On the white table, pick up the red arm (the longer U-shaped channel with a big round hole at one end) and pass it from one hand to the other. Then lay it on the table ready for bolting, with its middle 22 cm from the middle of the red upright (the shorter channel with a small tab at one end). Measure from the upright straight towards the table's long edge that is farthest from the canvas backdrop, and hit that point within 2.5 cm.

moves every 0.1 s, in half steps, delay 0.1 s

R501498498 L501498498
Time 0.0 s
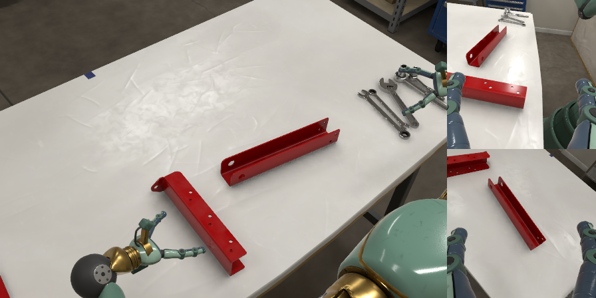C547 R604693472415548520504467594083t500451596i500549597e656722428 L493705389571525565568497427083t500550596i500451597e496728319

R494506501500498498500
R485518506497494497500
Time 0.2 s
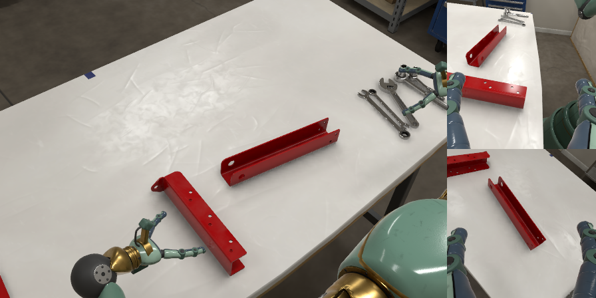C547 R604693472415548520503467594083t500450596i500549597e656722428 L493705389572525565568497427083t500550596i500451597e496728319

R468536512494490493500
R449554520491484490500
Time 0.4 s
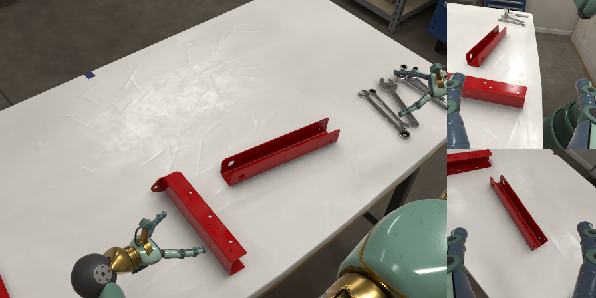C547 R602696473415550517500468595083t500450596i500549597e656722428 L493705389572525565568497427083t500550596i500451597e496728319

R437568528489478488500
R431576531489476488500t500501500i500499500
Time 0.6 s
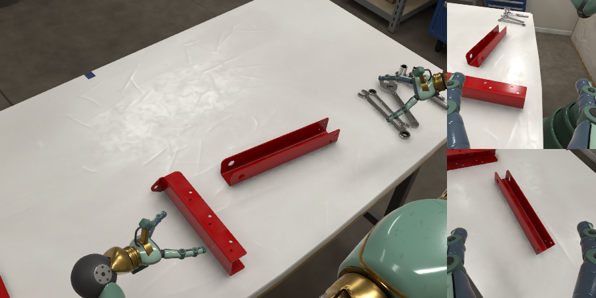C547 R595702475416554509492472596083t500450596i500549597e656721429 L493705389571525565568497427083t500550596i500451597e496728319

R431578529488478486500t500505500i500495500
R431578529488478484500
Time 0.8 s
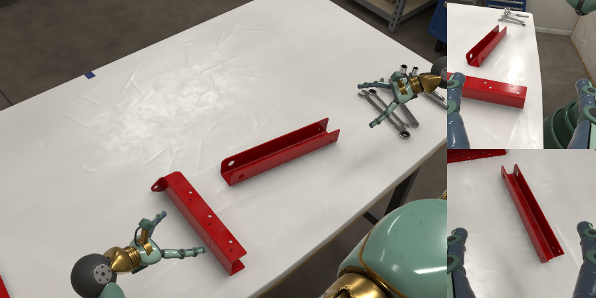C547 R588711479419558499483476596083t500451597i500548597e654718433 L493705389571525565568497427083t500550596i500451597e496728319

R431578531488478486500t500505500i500496500e434500551
R431578529488478486500t500504501i500494501
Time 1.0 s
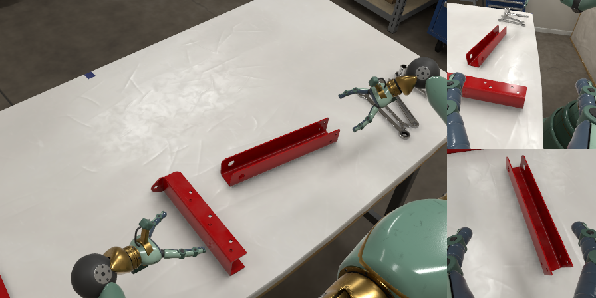C547 R580719482422562490474482595078t500455597i500544597e651716438 L493705389571525565568497427083t500550596i500451597e496728319

R430576527489478488500t500518502i500472501
R432574527491480488500t500506501i500489501
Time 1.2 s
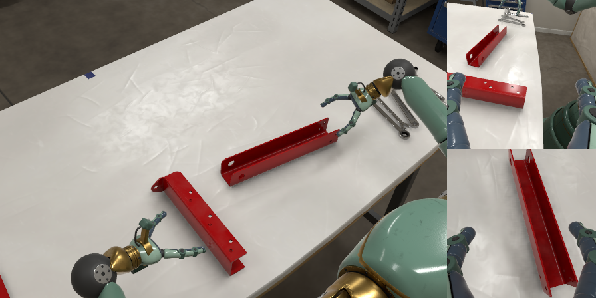C547 R573728485427565481465488593071t500458597i500540598e642718442 L493705389571525565568497427083t500550596i500451597e496727319

R436568524491484490500t500519499i500471496
R444560522494486491500t500491498i500515498
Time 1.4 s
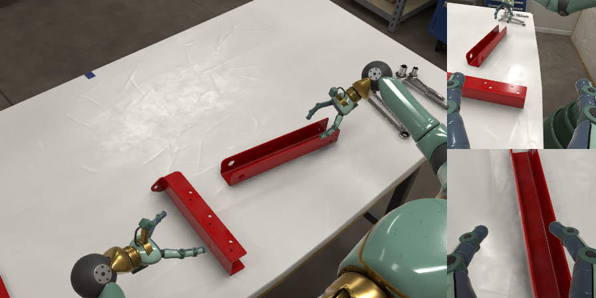C547 R566736488431567474458492591049t500467598i500527599e632719446 L493705389571525565568497427083t500550596i500451597e496727319

R459544516494490493500
R477526508497494495500
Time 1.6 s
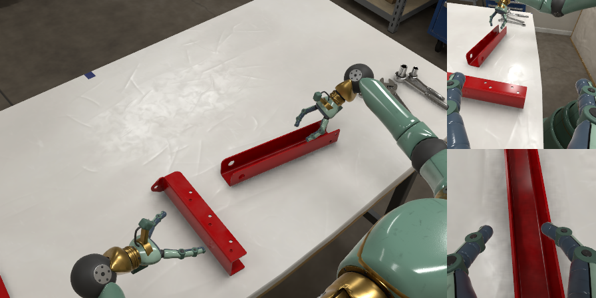C547 R560742490434569469454496589049t500467598i500527599e622719449 L493705389571525565568497427083t500550596i500451597e496727319

R490512500i500509498
R498502499500498500500
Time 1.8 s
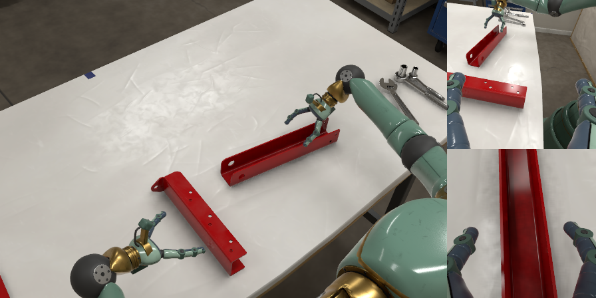C547 R558744491436569467452498588070t500459597i500540597e617718450 L493705389571525565568497427083t500550596i500451597e496727319

hold
R501498498500500500500
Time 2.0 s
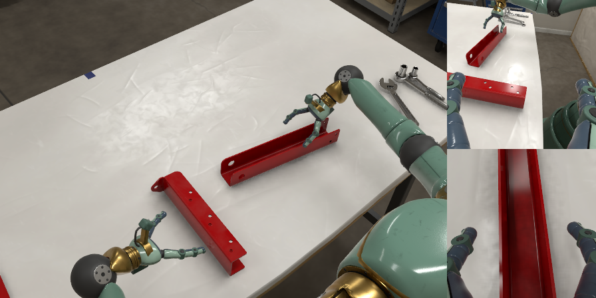C547 R557745491436569467452498588072t500458597i500541597e616718450 L493705389571525565568497427083t500550596i500451597e496727319

hold
R501504496
R497510495t500501500i500499500
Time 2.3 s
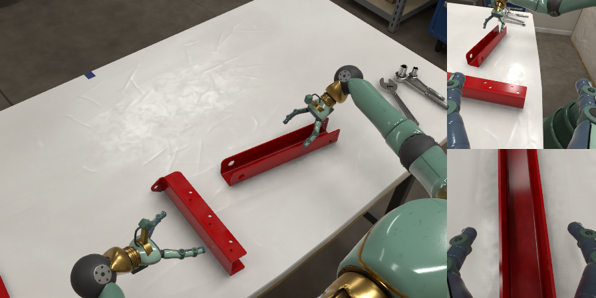C547 R557745491436569467452498588073t500458597i500542597e616718450 L493705389571525565568497427083t500550596i500451597e496727319

R492522492t500507500i500495500
R487534487t500506500i500495500
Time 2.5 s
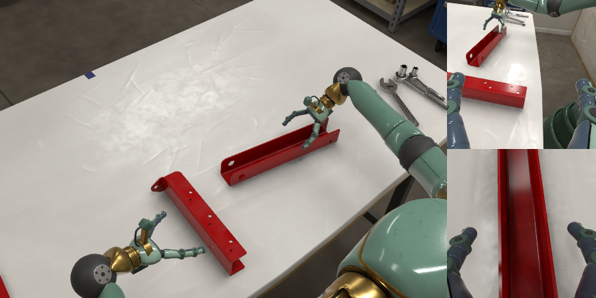C547 R557747491436569467452498588071t500459597i500541597e615719450 L493705389571525565568497427083t500550596i500451597e496727319

R484538485i500495500
R485536487i500495500
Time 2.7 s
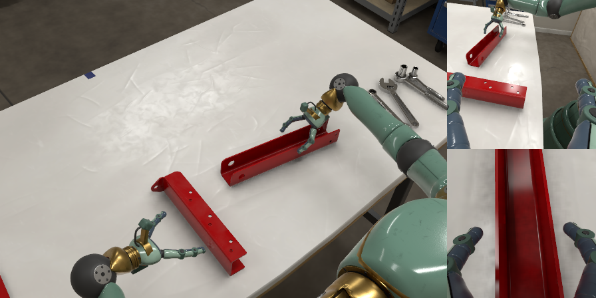C547 R555752489436569467452498588062t500464597i500537597e614721448 L493705389572525565568497427083t500550596i500451597e496727319

R487530489i500495500
R490522492t500501500i500495500
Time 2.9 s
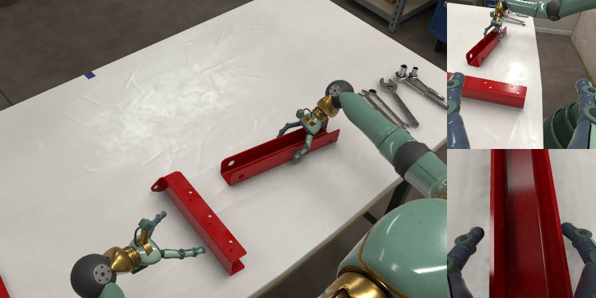C547 R553755488436569467452498588059t500465597i500535597e613722448 L493705389572525565568497427083t500550596i500451597e496727319

R494512493t500502500i500495500
Rt500503500i500495500
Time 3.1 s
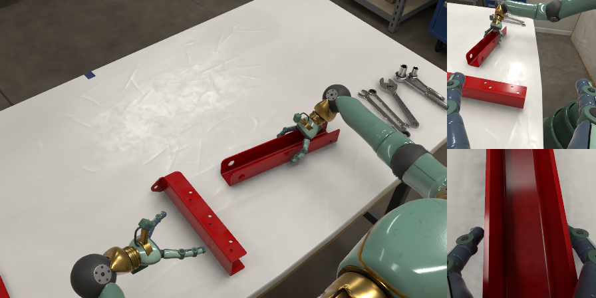C547 R552757487436569467452498588056t500465597i500532597e612723447 L493705389572525565568497427083t500550596i500451597e496727319

Rt500503500i500499500
Rt500503500
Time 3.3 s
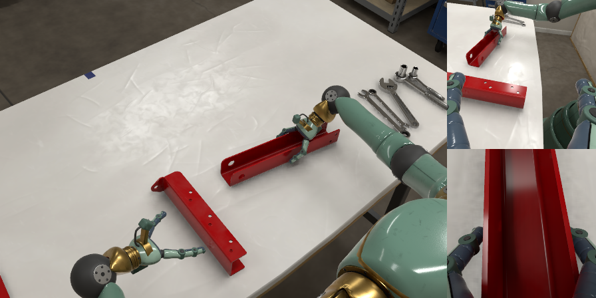C547 R552757487436569467452498588054t500467597i500532597e612723447 L493705389572525565568497427083t500550596i500451597e496727319

R501498498t500503500
Rt500503500i500499500
Ri500492500
Rt500515498i500473495
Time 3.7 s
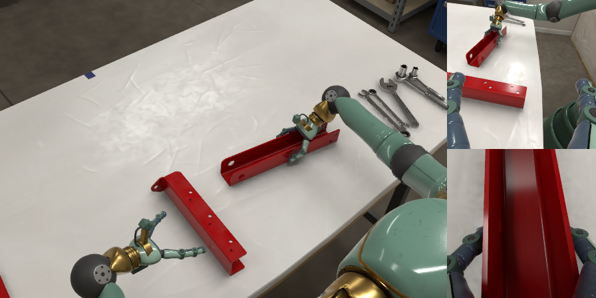C547 R552757487436569467452498588051t500470597i500532597e612723447 L493705389571525565568497427083t500550596i500451597e496727319

Rt500528491i500457482
Rt500533485i500452470
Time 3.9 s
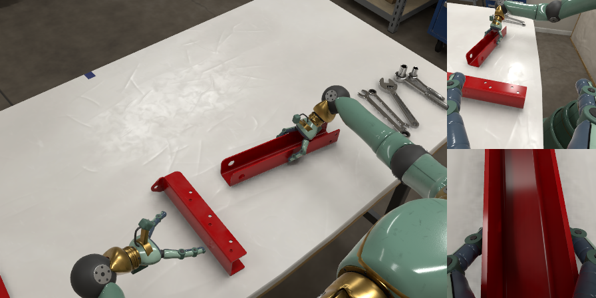C547 R552757488436569467452498588045t500474596i500530597e612723447 L493705389571525565568497427083t500550596i500451597e496727319

hold
R503496497499500502500t500535482i500451467 L506500507499500502500
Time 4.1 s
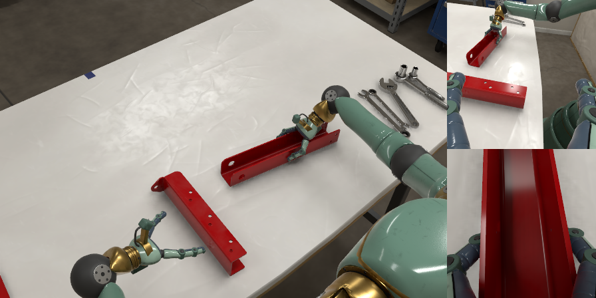C547 R552757487436569467452498588043t500475596i500528596e612723447 L493705389571525565568497427083t500550596i500451597e496727319

R503494497496500507500i500451466 L511500522497500505500
R501486498495500512500 L520500549494502510500
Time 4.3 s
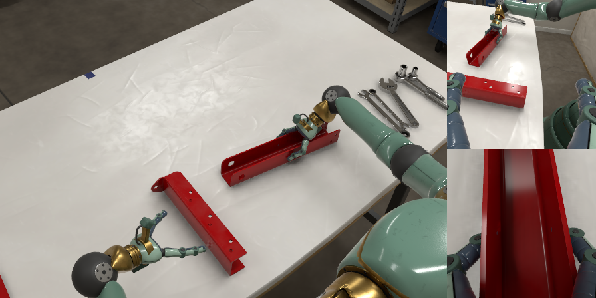C547 R552757487435568466452498588042t500475596i500528596e612723447 L494705391571527565568497427083t500550596i500451597e496727320

R502472500493500514500 L530500573491502513500
R499454496495500512500 L536500590487502515500
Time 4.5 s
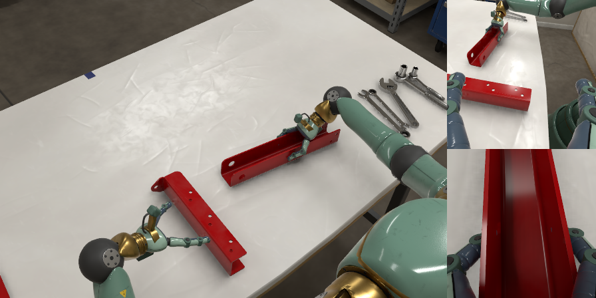C547 R552756487432565465452498588042t500475596i500528597e612723447 L496706397571531564567497426083t500550596i500451597e495727323

R496440491498498507500 L540502597486502518500t500499500i500501500
R490422484499496504500 L541502601486502520500t500495500i500505500
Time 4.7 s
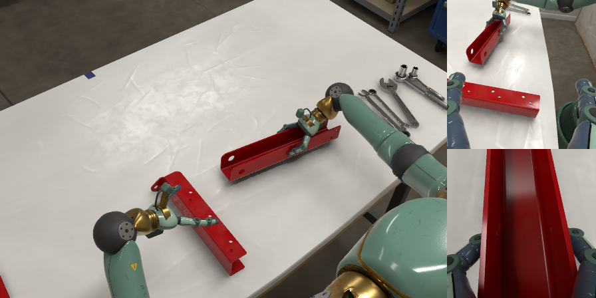C547 R551751487430562463452498588042t500475596i500528597e612723447 L500706407569538561567497426083t500550596i500451597e492725330

R480410478499492502500 L541502603488502519500i500505500
R470408468500490500500 L543500601488502519500t500495500i500505500
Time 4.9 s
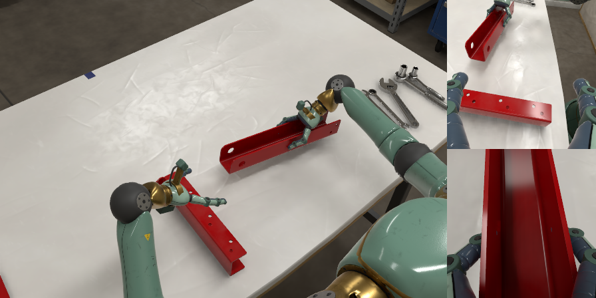C547 R550743485431561462450498587042t500475596i500528597e614722448 L504706419567546558566498425081t500546597i500454597e491723341

R462414462500488498500 L542500597488502517500t500497500
R459422456500486500500 L543500593487502515500t500489502i500517502
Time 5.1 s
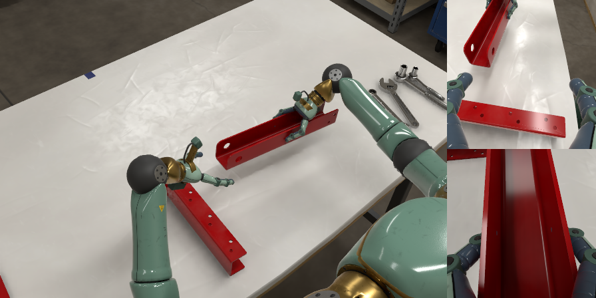C547 R545732481433561458446499584042t500475596i500528597e612719449 L509707433564555555566499425075t500543597i500457597e491718357

R454430454500484500500 L546500588489502515500t500499500i500501500
R459442456500486500500 L549500585493502512500t500487501i500522500
